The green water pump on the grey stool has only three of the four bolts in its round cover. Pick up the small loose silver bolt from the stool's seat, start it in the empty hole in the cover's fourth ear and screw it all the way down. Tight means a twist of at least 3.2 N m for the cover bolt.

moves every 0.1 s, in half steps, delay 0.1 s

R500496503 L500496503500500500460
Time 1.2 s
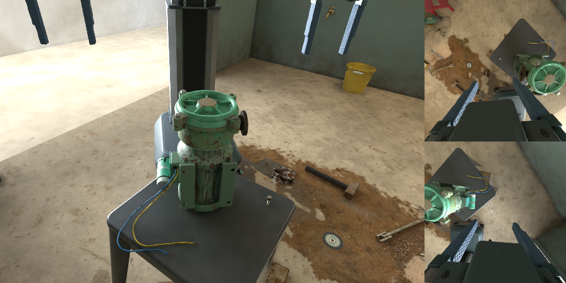C534 R427535394500600500402500481080e430472419 L563535401500600500402500482080e559472426

L486496499500510500460
L465496493500524500460
L452496491500532500460
L451496490500534500462
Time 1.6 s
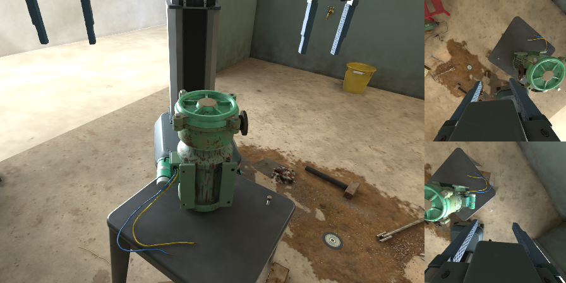C534 R427535394500600500402500481080e430472419 L558535400500600500400500493057e556472426

L464496492500526500500
L485496498
hold
R501496502 L500496503
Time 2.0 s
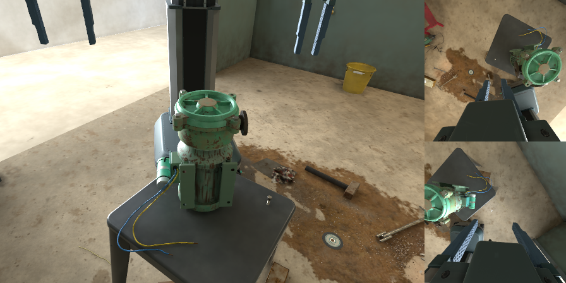C534 R427535394500600500402500481080e430472419 L552535398500600500400500508026e549472424

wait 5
R500500503 L501500502
R500506503e499510498 L501506502e502510499
R500514500e500516497 L500514503e502516499
R500520500e500524497 L500520503e502524499
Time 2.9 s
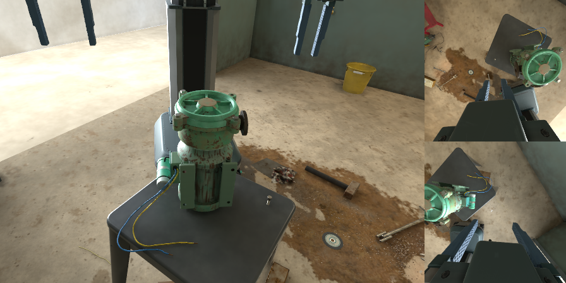C534 R427536394500600500402500481080e430473419 L552536398500600500400500508026e549473424

R501526502e500530500 L500526503e500530497
R500532503e500536500 L500532500e500536497
R500538503e500540500 L500538500e500540497
R500544503e500544500 L501544502e502544499
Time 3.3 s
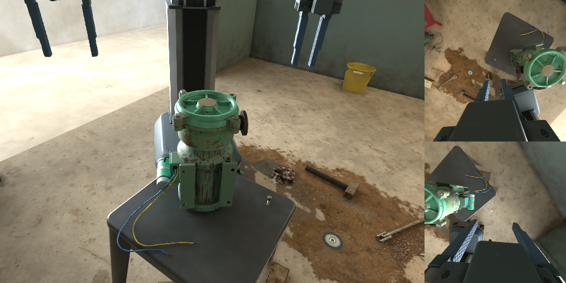C534 R427543394500600500402500481080e430480419 L552543398500600500400500508026e549480424

R501548502e502544499 L500548503e502544499
R501552502e502544499 L500552503e502544499
R501554502e502544499 L500554503e502544499
R500552503e500544500 L501552502e502544499
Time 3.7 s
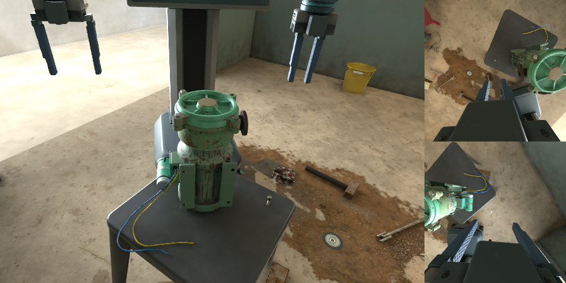C534 R427553394500600500402500481080e430490419 L552553398500600500400500508026e549490424

R500552503e500544500 L501552502e500544497
R498552501e499544498 L501552502e500544497
R500554500e500544497 L498554501e500544497
R501554502e502544499 L498554501e500544497
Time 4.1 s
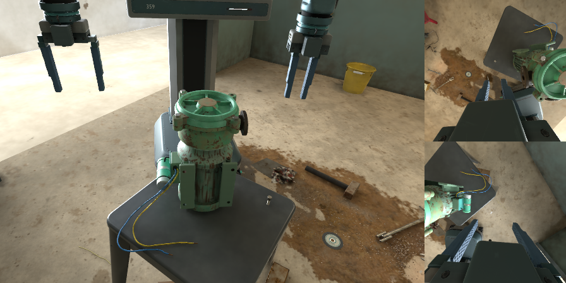C534 R427563394500600500402500481080e430500419 L552563398500600500400500508026e549500424

R501554502e502544499 L500554503e502544499
R500554503e500544500 L501554502e502544499
R500554503e500544500 L501554502e502544499
R501554502e500544500 L501554502e502544499
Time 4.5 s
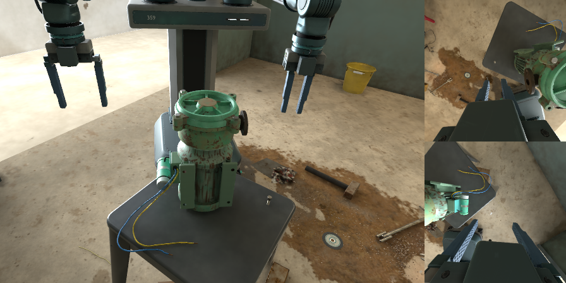C534 R427573394500600500402500481080e430510419 L552573398500600500400500508026e549510424

R500552500e500544497 L500552503e502544499
R500552500e500544497 L498552501e500544497
R500554503e500544500 L498554501e500544497
R500554503e500544500 L501554502e502544499
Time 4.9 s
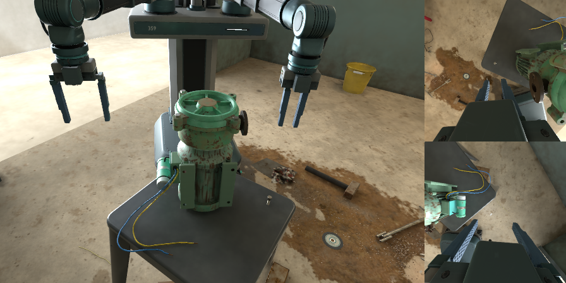C534 R427583394500600500402500481080e430520419 L552583398500600500400500508026e549520424

R501554502e500544500 L501554502e502544499
R500552500e502544499 L501552502e502544499
R501552502e500544500 L498552501e500544497
R500552503e500544500 L498552501e500544497
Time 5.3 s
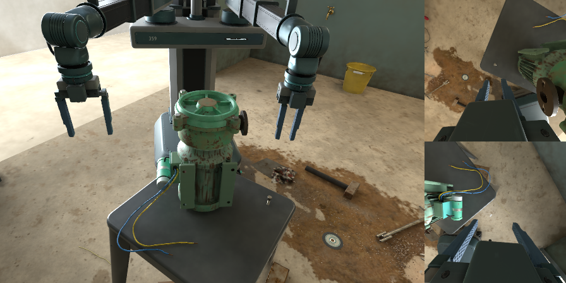C534 R427593394500600500402500481080e430530419 L552593398500600500400500508026e549530424

R500552503e500544500 L501552502e502544499
R500554500e499544498 L501554502e502544499
R500554500e500544497 L501554502e502544499
R501552502e500544500 L498552501e500544497
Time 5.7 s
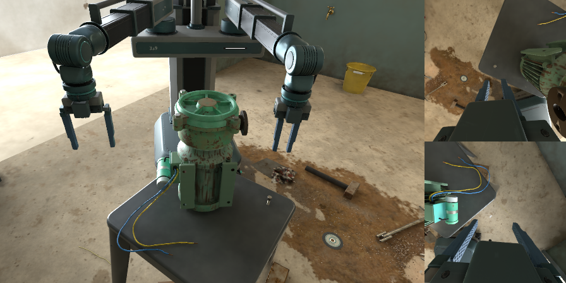C534 R427603394500600500402500481080e430540419 L552603398500600500400500508026e549540424

R500552503e500544500 L498552501e500544497
R501552502e500544500 L500552500e502544499
R500552500e500544500 L501552502e502544499
R500552500e500544500 L501552502e502544499
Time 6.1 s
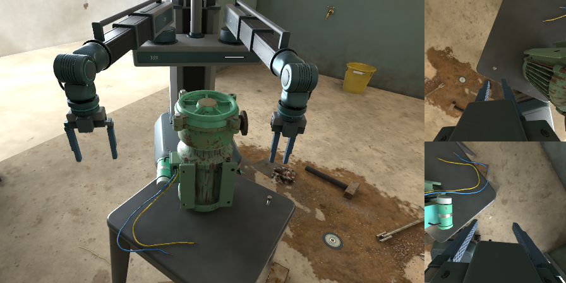C534 R427613394500600500402500481080e430550419 L552613398500600500400500508026e549550424

R500552503e500544500 L501552502e502544499
R500552503e500544500 L500552500e502544499
R500552500e500544500 L498552501e502544499
R500550500e500544497 L498550501e500544500
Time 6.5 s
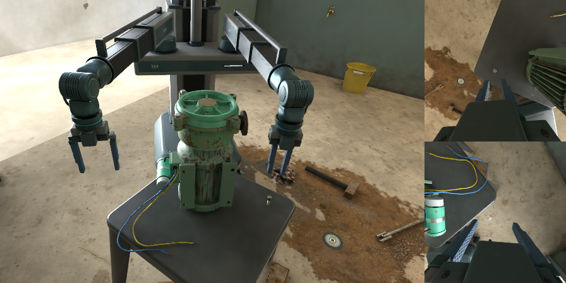C534 R427623394500600500402500481080e430560419 L552623398500600500400500508026e549560424

R501544502e500544500 L500544503e502544499
R500538503e500542500 L501538502e502542499
R501526502e500530500 L501526502e502530499
R500514500e500520500 L500514500e502520499
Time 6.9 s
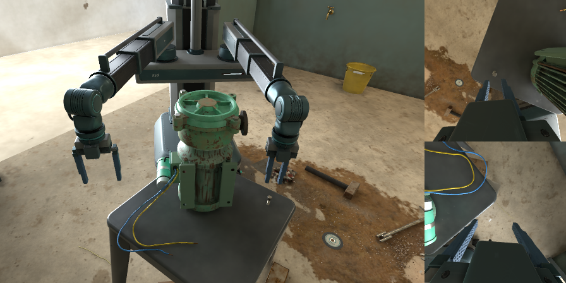C534 R427633394500600500402500481080e430570419 L552633399500600500400500508026e549570424

R500506500e500512500 L500506500e502512499
R498502501 L500502500
L500498503
hold
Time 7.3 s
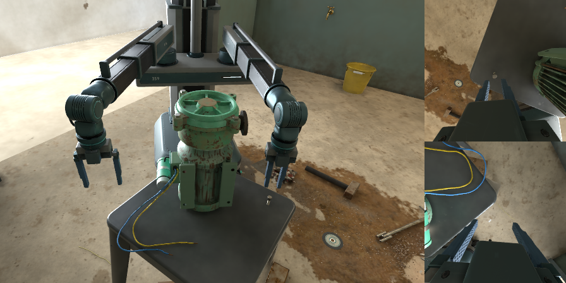C534 R427635394500600500402500481080e430572419 L552635398500600500400500508026e549572424

R501496502
L500496500
hold
L503496503
L505496506500498500500
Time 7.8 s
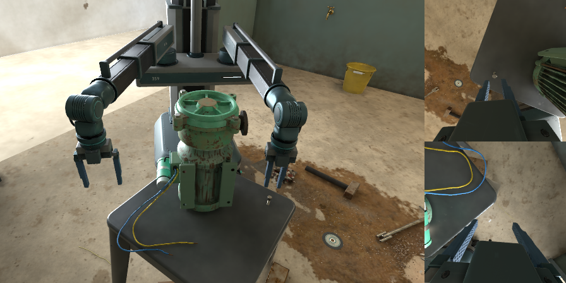C534 R427635394500600500402500481080e430572419 L552635398500600500400500508026e549572424

hold
hold
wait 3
R500504500e500508500 L501504502e503508500
R500518500e500522500 L501518502e503522500
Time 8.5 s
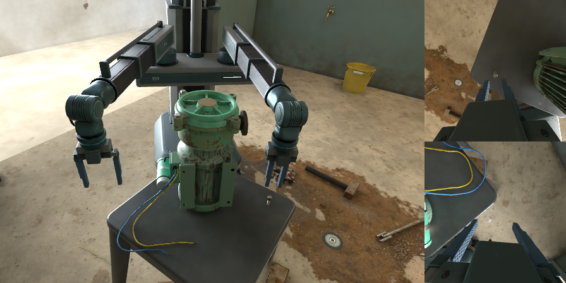C534 R427636394500600500402500481080e430572419 L552636399500600500400500507026e549572424

R501536502e500536500 L500536503e502536499
R500546503e500544500 L498546501e500544500
R498550501e500544500 L500550500e502544499
R500546500e500544500 L500546500e502544499
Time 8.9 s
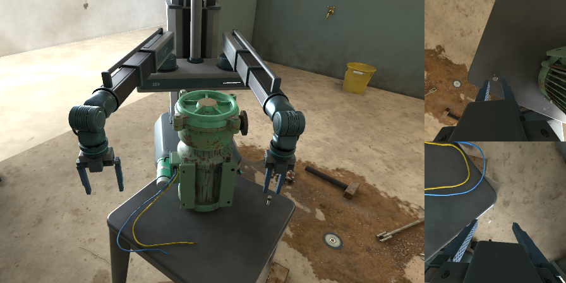C534 R427644394500600500402500481080e430579419 L552644399500600500400500507026e550579425

R501536502e502542499 L501538502e502542499
R501520502e500524500 Le502524499
Re500506500
R500494500 L498494501
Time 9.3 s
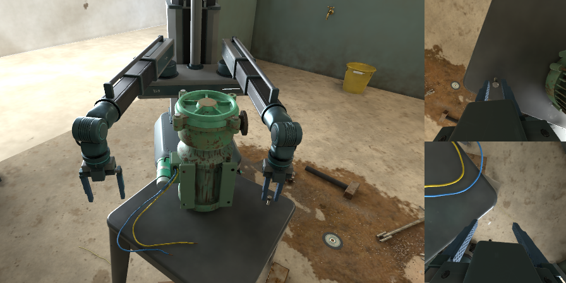C534 R427650394500600500402500481080e430588419 L553650399500600500400500507026e550588424

hold
hold
L501496502500500500474
hold
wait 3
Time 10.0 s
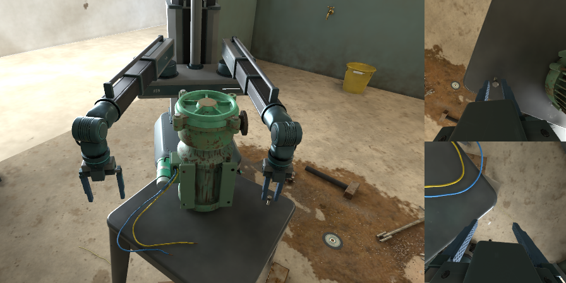C534 R427650394500600500402500481080e430587419 L552650399500600500400500507026e550587424

hold
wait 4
R501494502 L500494500
R501488502e500492500 L500488500e502492499
R498480501e500484500 L498480501e502484499
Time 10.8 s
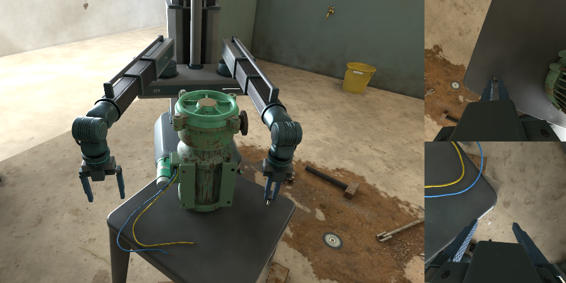C534 R427650394500600500402500481080e430587419 L553650399500600500400500507012e550587424

R498470501e500476500 L498472501e501476502
R500464500e500468500 L500464500e502468499
R501458502e500462500 L501458502e503462500
R501452502e500460500 L501452502e503460500
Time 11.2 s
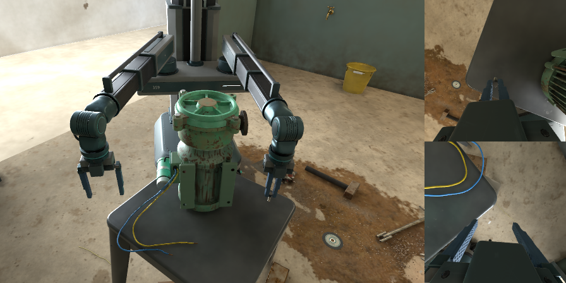C534 R427645394500600500402500481080e430582419 L552645399500600500400500507012e549582424

R500444500e500456500 L501444502e503456500
R500438500e500456500 L500438500e502456499
R500440503e500456500 L498440501e502456499
R500440503e500456500 L498440501e500456500
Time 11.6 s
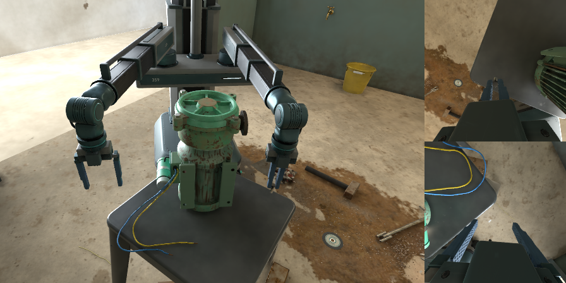C534 R427636394500600500402500481080e430573419 L553636399500600500400500507012e550573424

R500438500e500456500 L501438502e503456500
R500440500e500456497 L501440502e503456500
R501440502e500456500 L500440500e502456499
R500438503e500456500 L498438501e500456500
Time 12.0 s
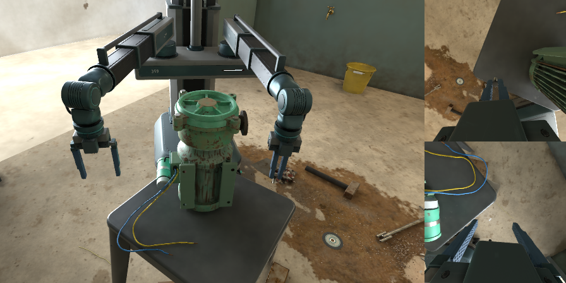C534 R427626394500600500402500481080e430563419 L553626399500600500400500507012e550563424

R500438500e500456500 L498438501e500456500
R500438500e499456498 L500438503e503456500
R501440502e500456500 L501440502e503456500
R500440503e500456500 L501440502e502456499
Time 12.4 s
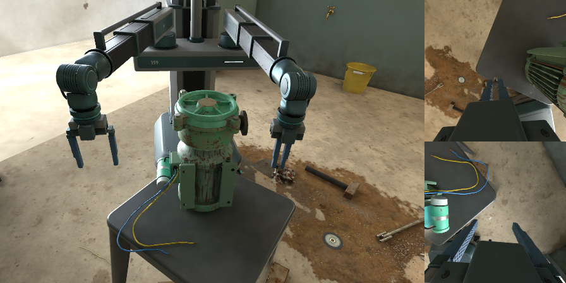C534 R427616394500600500402500481080e430553419 L552616399500600500400500507012e549553424

R498440501e500456500 L500440500e502456499
R500438500e500456500 L500438500e502456499
R501438502e502456499 L498438501e502456499
R501438502e500456500 L500438503e501456502
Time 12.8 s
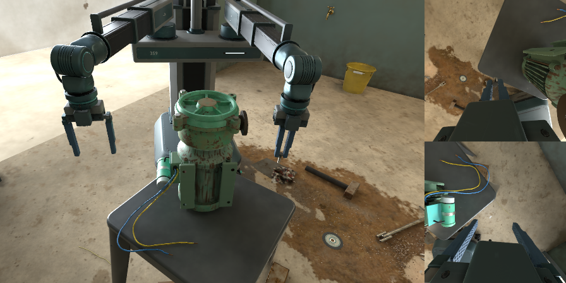C534 R427606394500600500402500481080e430543419 L552606399500600500400500507012e550543424

R500438503e500456500 L501438502e503456500
R500438500e500456500 L501438502e502456499
R500440500e500456500 L500440500e502456499
R501438502e500456500 L498438501e502456499
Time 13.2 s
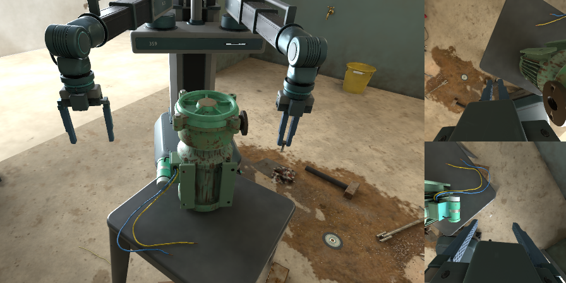C534 R427596394500600500402500481080e430533419 L553596399500600500400500507012e550533424

R500440503e500456500 L500440503e502456499
R500440503e500456500 L500440503e503456500
R500440503e500456500 L501440502e502456499
R501438502e502456499 L500438500e502456499
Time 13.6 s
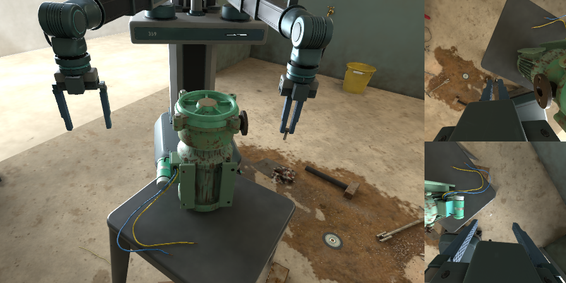C534 R427586394500600500402500481080e430523419 L552586399500600500400500507012e550523425

R500438500e500456497 L500438500e502456499
R500438500e500456497 L500438503e502456499
R500440503e500456500 L500440503e503456500
R500442503e500456500 L501442502e502456499
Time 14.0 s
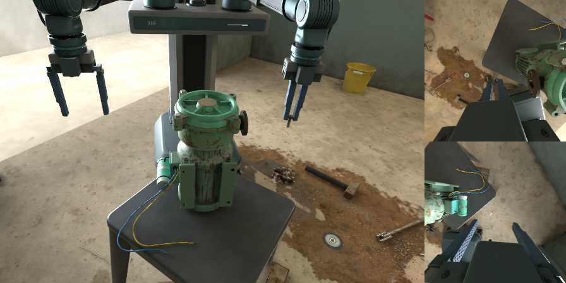C534 R427576394500600500402500481080e430513419 L552576399500600500400500507012e550513424

R501448502e500456500 L500448500e502456499
R500456500e500460497 L500456500e502460499
R501468502e502472499 L500468503e502472499
R500480503e500484500 L500480503e501484502
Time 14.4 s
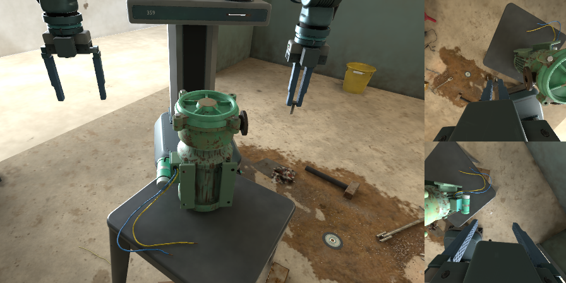C534 R427566394500600500402500481080e430503419 L552566399500600500400500507012e550503424

hold
R500494500
R500496500
hold
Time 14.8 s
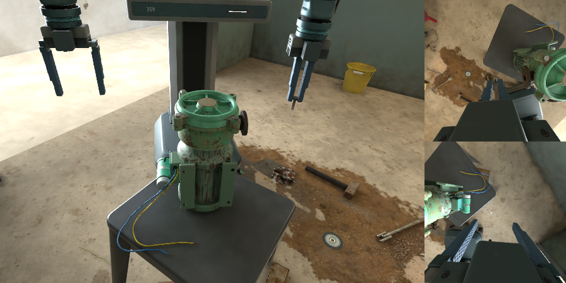C534 R427564394500600500402500481080e430501419 L552564399500600500400500507012e550501424

hold
L480494517498492501500
L455494534498482501500
L437494547500474500500
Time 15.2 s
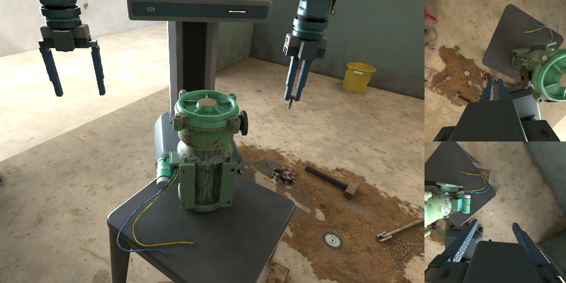C534 R427564394500600500402500481080e430501419 L549564401500600500400500503012e548501426

L430496553500470500500
L425496557500468500500
L424496559501468502500
L424496559501470502500
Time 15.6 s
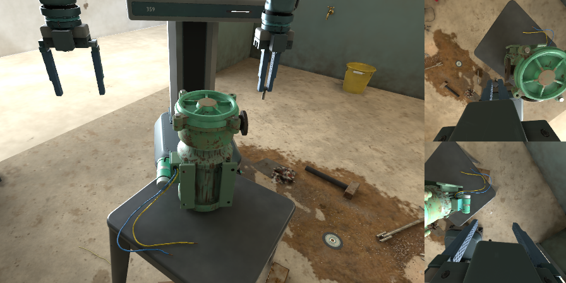C534 R427564394500600500402500481080e430501419 L534564413500600500402500480012e535501437

L427496556500470500500
L442496546500474500500
L457496532501482502500
L473498521501490502500
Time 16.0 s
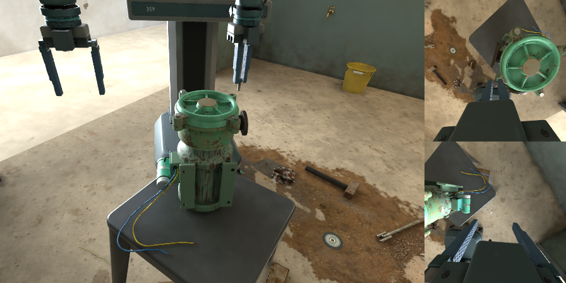C534 R427564394500600500402500481080e430501419 L520564424500600500408500460012e522501449

L485496513500494500500
L494496508
hold
hold
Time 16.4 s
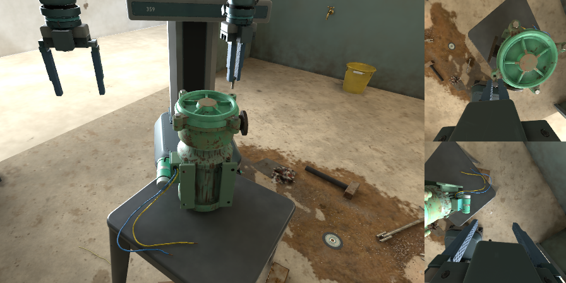C534 R427564394500600500402500481080e430501419 L517564426500600500410500456012e519501452

hold
hold
hold
L503496503
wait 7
R500500503 L501502502
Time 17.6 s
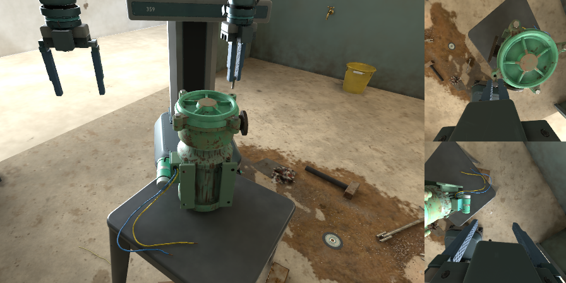C534 R427564394500600500402500481080e430501419 L517564426500600500410500457012e519501452

R500512503e500516500 L501514502e500516500
R501524502e500528500 L500524503e500528500
R501526502e502530499 L500528503e500530500
R501516502e500520500 L501516502e500520500
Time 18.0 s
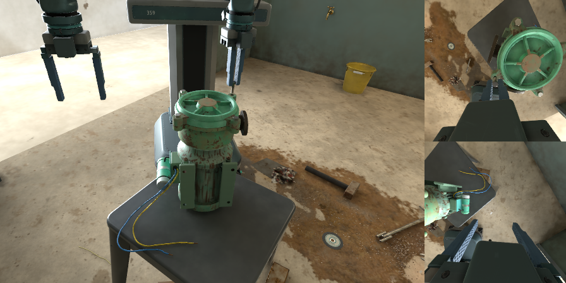C534 R427568394500600500402500481080e430504419 L517568426500600500410500457012e519504452

hold
hold
hold
hold
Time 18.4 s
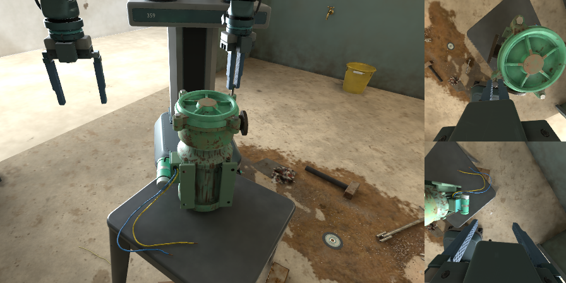C534 R427569394500600500402500481080e430507419 L517569426500600500410500457012e519507452

R501498502 L500498503
R501506502e500510500 L500508503e500510500
R500518503e500522500 L498518501e500522500
R500524503e500526500 L500524500e500526500
R500516500e500520500 L501516502e502520499
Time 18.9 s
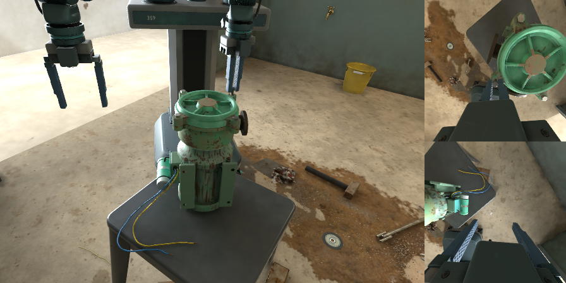C534 R427573394500600500402500481080e430509419 L517573426500600500410500457012e519509452

hold
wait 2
R501498502
hold
L500498500500522500500
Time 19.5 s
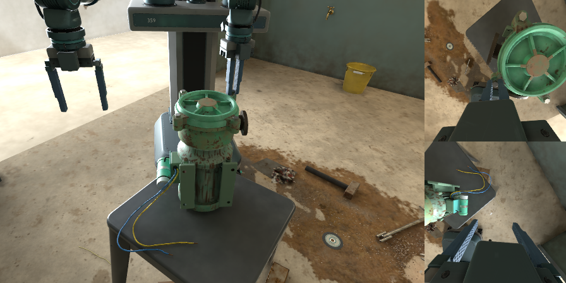C534 R427574394500600500402500481080e430511418 L517574427500600500410500457012e519511452

L500498500500562500500
L501498502500590500500
L501498502500600500500
L501498502500602500500
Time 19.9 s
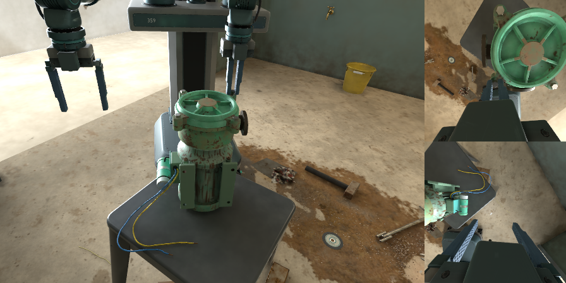C534 R427574394500600500402500481080e430511418 L517574427500600500400500494012e519511452

L501498502501602502500
L501498502501602502500
L501498502498602501500
L501498502498602501500
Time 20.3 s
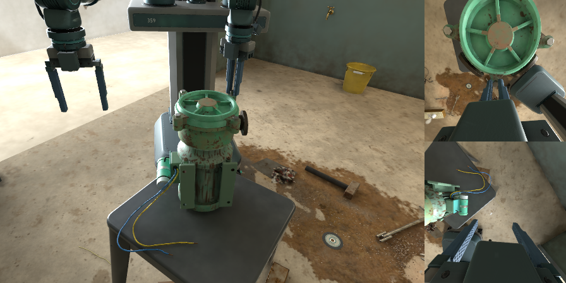C534 R427574394500600500402500481080e430511418 L517574427500600500423499564012e519511451

L501498502500602500500
L501498502500602500500
L501498502500602500500
L501498502500600500500
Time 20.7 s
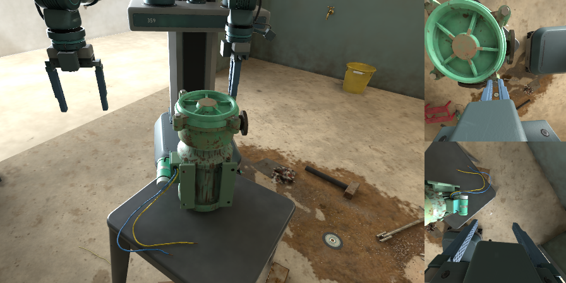C534 R427574394500600500402500481080e430511418 L517574426500600500488500599012e519511452

L500498500500600500500
L501498502498602501500
L501498502498602501500
L500498500500602500500
